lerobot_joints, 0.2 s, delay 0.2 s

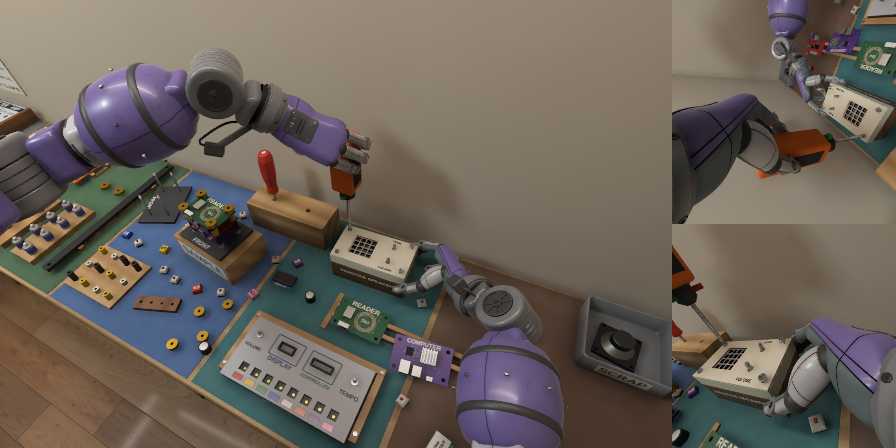R joints 51 21 -20 67 81 -49 1, 593 -84 37, -8 81 -59, 99 10 1, 74, tips 15 4 124, 23 93 126, 6 92 126, -11 43 55. L joints 94 37 -64 94 78 -54 -64, 613 46 251, 69 -5 -73, 16 98 9, 36, tips 18 -26 127, 22 -78 129, 2 -75 131, -17 -72 125. Torso joints 455. Base. Camera 182 -198 630, 58 36 -74, 45 -89 -7
{"right_j1.pos": 51.1, "right_j2.pos": 20.7, "right_j3.pos": -20.4, "right_j4.pos": 67.1, "right_j5.pos": 80.5, "right_j6.pos": -49.4, "right_j7.pos": 1.1, "right_grip.pos": 77, "right_thumb_x.pos": 15.2, "right_thumb_y.pos": 4.1, "right_thumb_z.pos": 124.5, "right_index_x.pos": 23.4, "right_index_y.pos": 93.2, "right_index_z.pos": 125.6, "right_middle_x.pos": 5.8, "right_middle_y.pos": 92.5, "right_middle_z.pos": 125.5, "right_ring_x.pos": -10.7, "right_ring_y.pos": 42.8, "right_ring_z.pos": 55.4, "left_j1.pos": 94.3, "left_j2.pos": 37.0, "left_j3.pos": -64.1, "left_j4.pos": 94.4, "left_j5.pos": 77.7, "left_j6.pos": -54.0, "left_j7.pos": -64.3, "left_grip.pos": 37, "left_thumb_x.pos": 17.6, "left_thumb_y.pos": -25.6, "left_thumb_z.pos": 127.2, "left_index_x.pos": 21.8, "left_index_y.pos": -77.5, "left_index_z.pos": 128.9, "left_middle_x.pos": 1.8, "left_middle_y.pos": -74.7, "left_middle_z.pos": 130.8, "left_ring_x.pos": -17.0, "left_ring_y.pos": -71.8, "left_ring_z.pos": 125.0, "t1.pos": 455.0, "forward.pos": 0.0, "left.pos": 0.0, "turn_left.pos": 0.0}

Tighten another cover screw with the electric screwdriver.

{"right_j1.pos": 51.3, "right_j2.pos": 20.8, "right_j3.pos": -20.4, "right_j4.pos": 66.8, "right_j5.pos": 80.8, "right_j6.pos": -49.8, "right_j7.pos": 0.8, "right_grip.pos": 62, "right_thumb_x.pos": 17.5, "right_thumb_y.pos": 50.4, "right_thumb_z.pos": 114.6, "right_index_x.pos": 21.6, "right_index_y.pos": 66.7, "right_index_z.pos": 124.6, "right_middle_x.pos": 5.5, "right_middle_y.pos": 68.0, "right_middle_z.pos": 121.6, "right_ring_x.pos": -10.8, "right_ring_y.pos": 42.8, "right_ring_z.pos": 55.3, "left_j1.pos": 95.6, "left_j2.pos": 36.7, "left_j3.pos": -64.6, "left_j4.pos": 97.3, "left_j5.pos": 70.5, "left_j6.pos": -55.1, "left_j7.pos": -53.5, "left_grip.pos": 21, "left_thumb_x.pos": 5.3, "left_thumb_y.pos": -65.3, "left_thumb_z.pos": 111.9, "left_index_x.pos": 22.0, "left_index_y.pos": -62.4, "left_index_z.pos": 127.6, "left_middle_x.pos": 3.9, "left_middle_y.pos": -60.2, "left_middle_z.pos": 127.1, "left_ring_x.pos": -14.0, "left_ring_y.pos": -58.0, "left_ring_z.pos": 121.5, "t1.pos": 455.2, "forward.pos": -0.1, "left.pos": 0.1, "turn_left.pos": 0.0}
